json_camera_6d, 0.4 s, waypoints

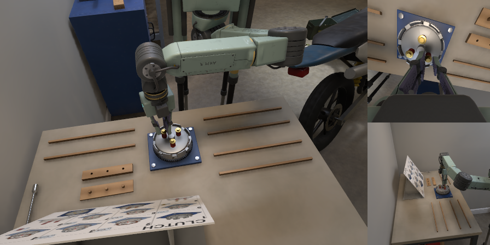R -67 17 712, 4 64 77, -92 32 -22, 17. Base. Camera 661, -4 -64 -77
{"arm": {"position": [-0.067, 0.017, 0.712], "rotation": [0.389, 0.700, -0.600, -0.920, 0.324, -0.219], "gripper": 0.017}, "base": [0.000, 0.000, 0.000]}

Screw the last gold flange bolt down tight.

{"arm": {"position": [-0.066, 0.018, 0.711], "rotation": [0.980, 0.127, -0.154, -0.196, 0.763, -0.615], "gripper": 0.017}, "base": [0.000, 0.000, 0.000]}
